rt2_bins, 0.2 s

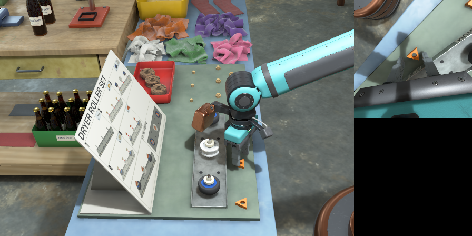R 552 117 45, -1 0 -100, 35 94 0, 43. Camera 453 1031 882, 23 -76 -60, -97 -24 -7

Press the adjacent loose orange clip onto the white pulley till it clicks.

0 128 128 120 127 127 130 156
